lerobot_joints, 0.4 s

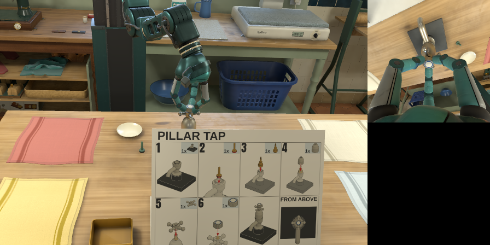R joints -17 32 84 12 -78 164, 579 178 216, 0 0 -100, -82 -58 0, 20, tips 0 -18 152, 16 9 152, -16 9 152. Torso joints 818. Base. Camera 1394 -32 716, -81 19 -55, 19 98 7
{"j1.pos": -17.2, "j2.pos": 32.2, "j3.pos": 84.2, "j4.pos": 11.8, "j5.pos": -77.9, "j6.pos": 163.6, "grip.pos": 13, "thumb_x.pos": 0.0, "thumb_y.pos": -18.4, "thumb_z.pos": 151.6, "index_x.pos": 15.6, "index_y.pos": 9.0, "index_z.pos": 151.5, "middle_x.pos": -15.8, "middle_y.pos": 9.1, "middle_z.pos": 152.1, "t1.pos": 818.2, "forward.pos": 0.0, "left.pos": 0.0, "turn_left.pos": 0.0}

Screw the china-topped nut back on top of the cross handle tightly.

{"j1.pos": -17.3, "j2.pos": 32.0, "j3.pos": 84.6, "j4.pos": 11.4, "j5.pos": -78.1, "j6.pos": 164.3, "grip.pos": 19, "thumb_x.pos": 0.0, "thumb_y.pos": -23.7, "thumb_z.pos": 150.6, "index_x.pos": 19.8, "index_y.pos": 11.7, "index_z.pos": 150.8, "middle_x.pos": -20.2, "middle_y.pos": 11.0, "middle_z.pos": 151.4, "t1.pos": 818.2, "forward.pos": 0.0, "left.pos": 0.0, "turn_left.pos": 0.0}
